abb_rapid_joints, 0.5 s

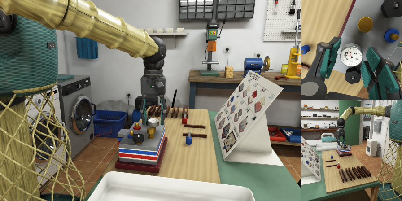R joints 96 51 68 109 87 73 143, 701 -237 1003, 1 -1 -100, -100 -9 0, 50. Torso joints 811. Base. Camera 794 -949 1266, -14 95 -27, 99 14 0
MoveAbsJ [95.8,50.7,68.1,108.9,87.3,72.6,142.8], vmax, fine, tool0;
g_MoveTo 49.8;
Set_torso [811.3];
Set_base [0.0,0.0,0.0];

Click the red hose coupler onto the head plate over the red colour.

MoveAbsJ [97.3,50.3,68.5,109.3,88.7,73.8,143.0], vmax, fine, tool0;
g_MoveTo 46.7;
